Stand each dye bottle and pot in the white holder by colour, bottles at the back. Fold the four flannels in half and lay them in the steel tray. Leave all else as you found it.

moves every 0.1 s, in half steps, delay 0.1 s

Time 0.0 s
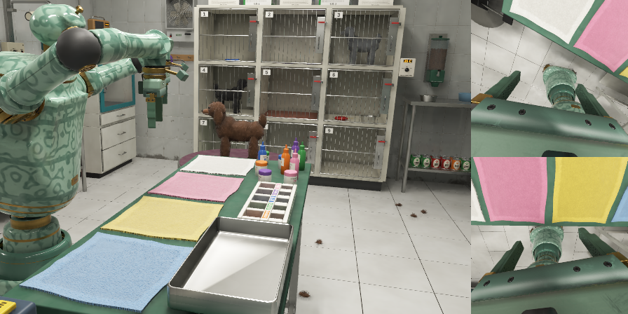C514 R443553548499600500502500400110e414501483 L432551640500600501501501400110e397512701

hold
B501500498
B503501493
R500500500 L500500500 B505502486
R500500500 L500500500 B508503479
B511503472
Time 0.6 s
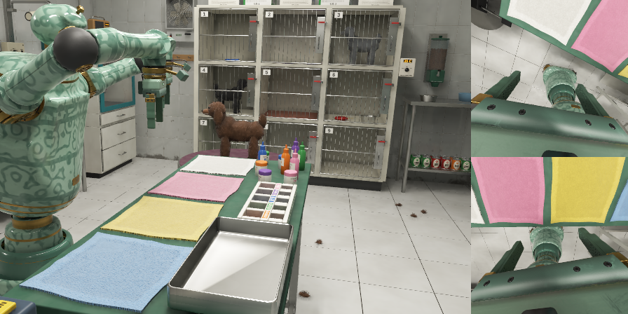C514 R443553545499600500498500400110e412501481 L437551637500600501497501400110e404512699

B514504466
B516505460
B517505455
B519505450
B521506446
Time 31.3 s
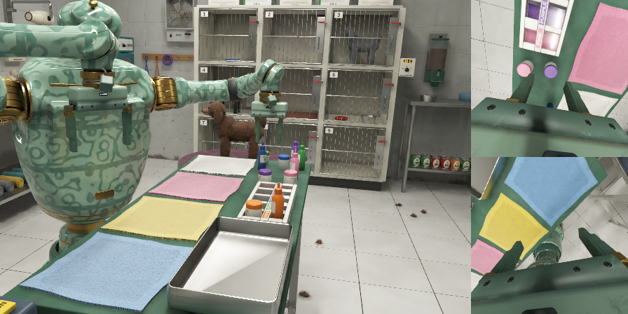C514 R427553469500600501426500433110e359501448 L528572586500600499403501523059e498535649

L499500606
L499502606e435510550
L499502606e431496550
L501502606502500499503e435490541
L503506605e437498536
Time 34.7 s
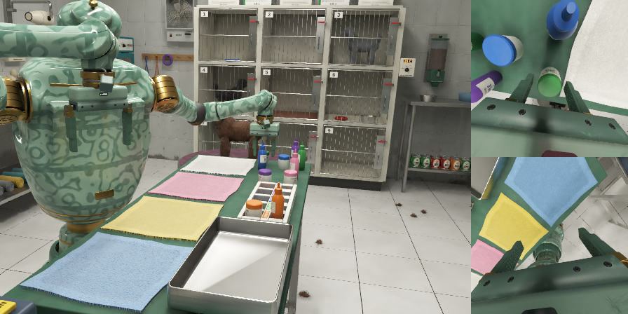C514 R427553469500600501426500433110e359501448 L530601657501600500403500523061e461561669

hold
hold
L499498503
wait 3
L498500501500500500496
hold
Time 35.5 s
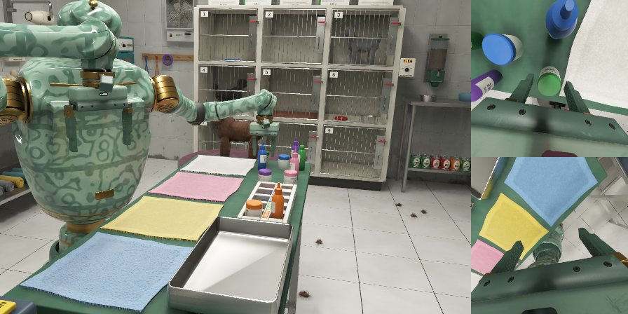C514 R427553469500600501426500433110e359501448 L530601658501600500403500523061e460561669

L500498500500500500496
hold
L500498500500500500496
hold
L498500501500500500496
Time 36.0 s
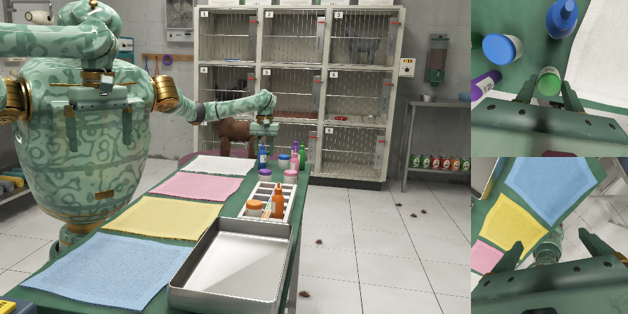C514 R427553469500600501426500433110e359501448 L530601658500600500403500523049e460560669

hold
L500500500500500500496
hold
L500500500500500500496
hold
hold
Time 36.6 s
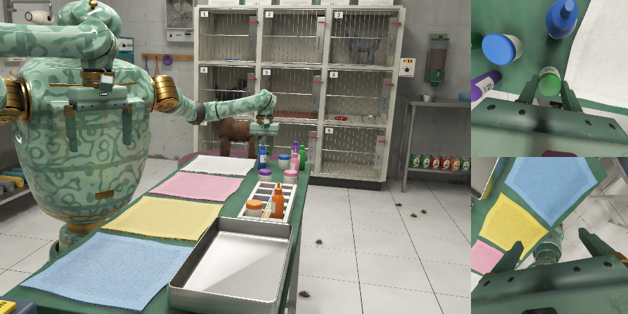C514 R427553469500600501426500433110e359501448 L530601658500600500403500523043e460560669

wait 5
L499478498
L499454498
L499432498e507460510
L498418501e511450510
L498406501498500501500
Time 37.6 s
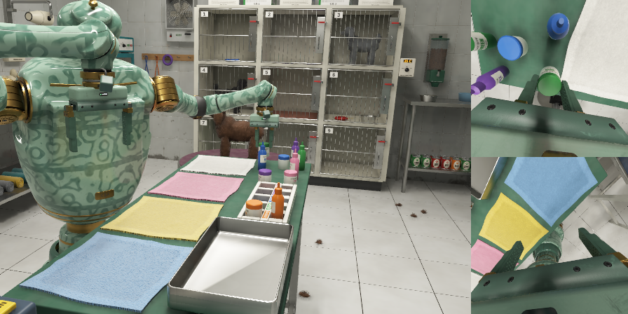C514 R427553469500600501426500433110e359501448 L530589657501600500403501523043e461555671

L498402496
L497410475e507416506
L494426450e509416500
L493456424499502503500
L492484407
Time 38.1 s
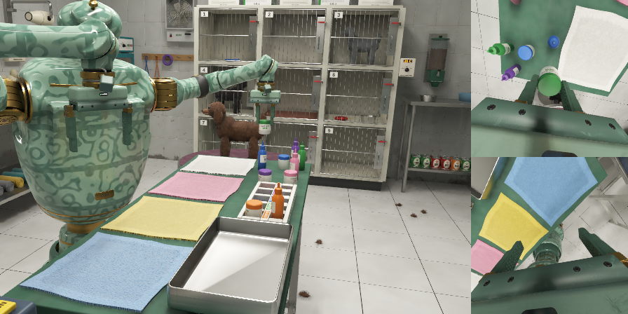C514 R427553469500600501426500433110e359501448 L530566650501600500403501523043e464534672

L490498399
L490502399
L489502397e545494479
L489504397e553500473
L490506399e554500470
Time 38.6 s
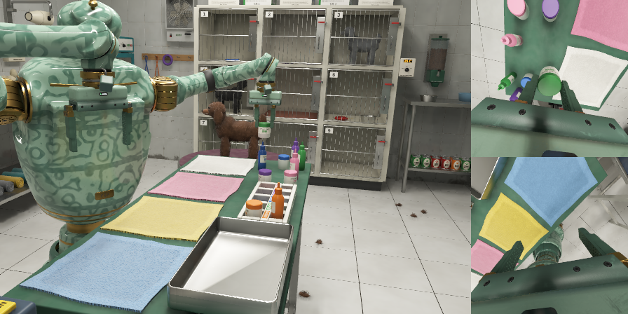C514 R427553469500600501426500433110e359501448 L527566622500600500403500523043e473528668

L490508399e558500464
L490510399e562506458
L493512400
L491512400
L491512400
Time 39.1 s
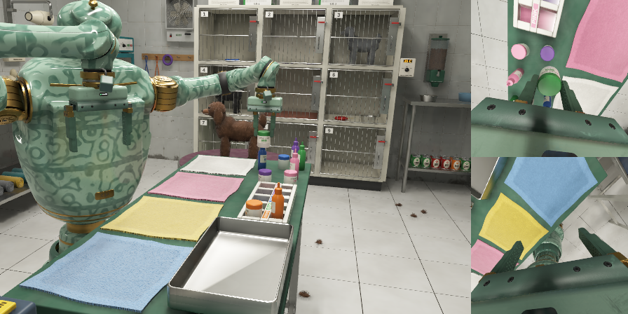C514 R427553469500600501426500433110e359501448 L526569594500600500403500523043e490529658

L491514400
L490514399
L490514399
L491514400500500500500e548520414
L489512401
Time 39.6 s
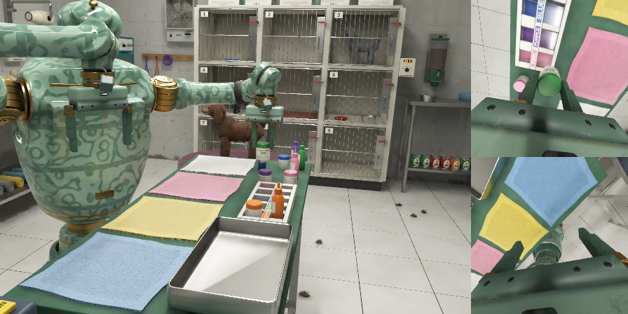C514 R427553469500600500426500433110e359501448 L524574566500600500403500523043e507536637

L491510400
L491514400
L491516400
L490522403
L488530408
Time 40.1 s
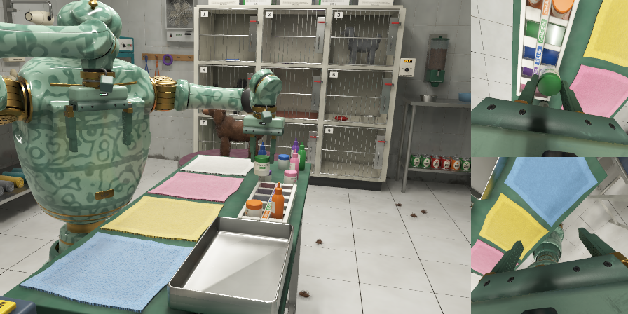C514 R427553469500600501426500433110e359501448 L521578539500600501403500523043e516540611

L487542425
L488546442
L491540458498500501500
L494532472
L498516486
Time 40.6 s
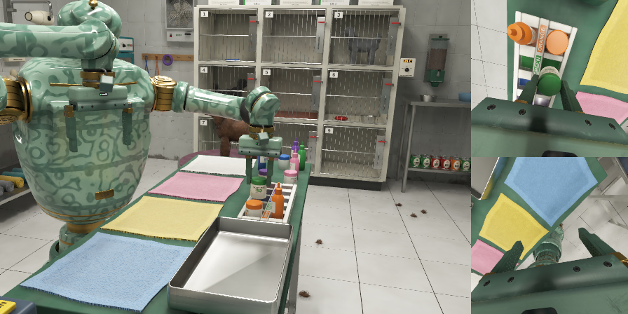C514 R427553469500600501426500433110e359501448 L518589521500600500403500523043e516547592

hold
hold
hold
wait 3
L499498503
hold
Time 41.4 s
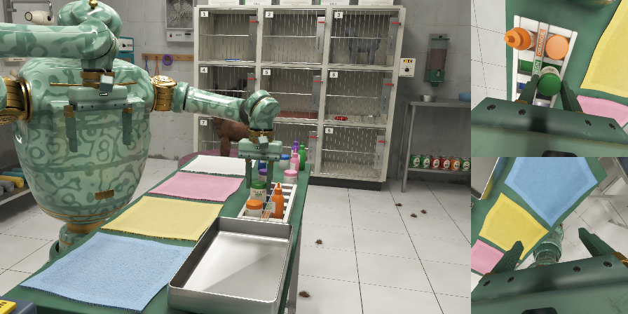C514 R427553469500600501426500433110e359501448 L518591520500600500403500523043e516548591

hold
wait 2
L498502501
L498506501
L498508501
L498508501
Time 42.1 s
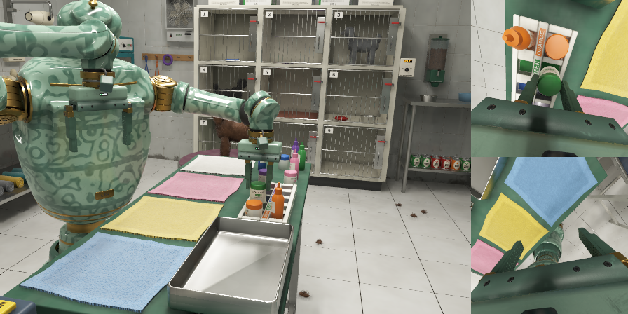C514 R427553469500600501426500433110e359501448 L518592520500600500403500523043e516549591

L498508501
L500510500
L500510500
L498510501
L498508501
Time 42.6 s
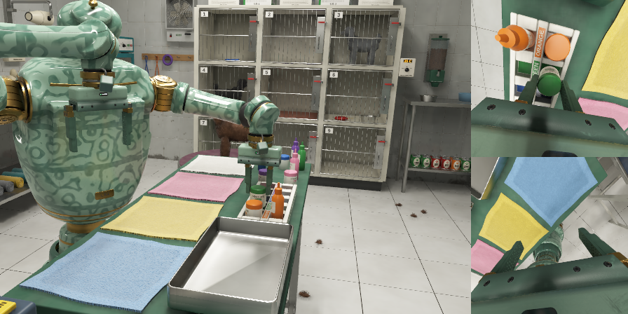C514 R427553469500600501426500433110e359501448 L518595520500600500403500523043e515551591

L500508500
L500510500
L498510501
L498510501
L500510500e497514499
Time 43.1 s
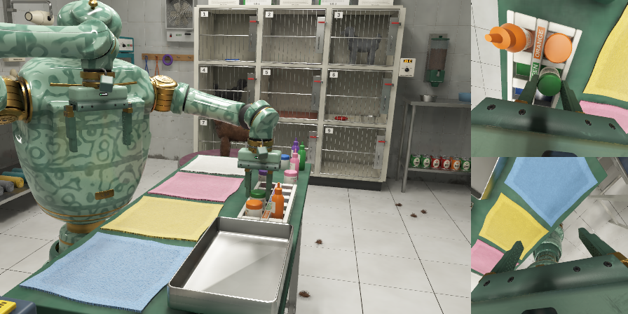C514 R427553469500600501426500433110e359501448 L518598520500600500403500523043e515552591

L500508500
L498508501
L499506503
L498498501
hold
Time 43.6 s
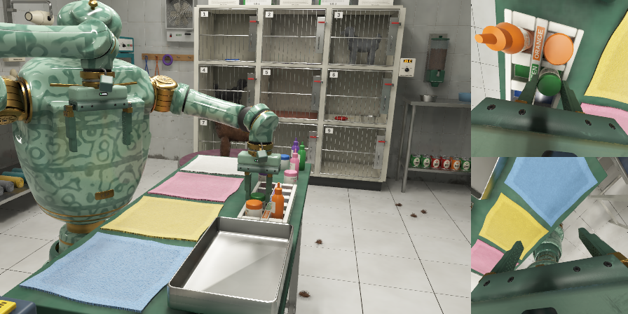C514 R427553469500600501426500433110e359501448 L518599520500600500403500523043e514554591

hold
hold
hold
L501498502
L501498502500500500515
hold
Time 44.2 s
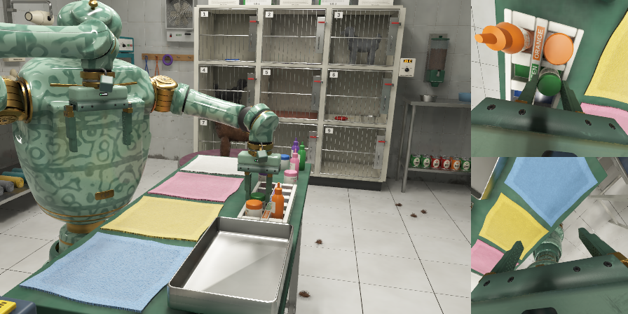C514 R427553469500600501426500433110e359501448 L518599520500600500403500523058e515554591

hold
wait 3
L498478501
L498452501
L499430503
L500418504
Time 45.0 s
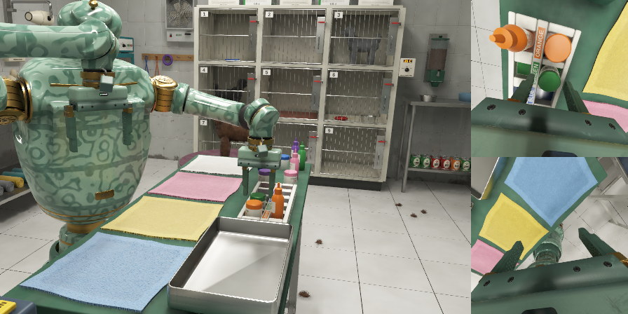C514 R427553469500600501426500433110e359501448 L518595520500600500403500523058e515551591

L503410512
L508410527
L522436556
L531468580
L537488593
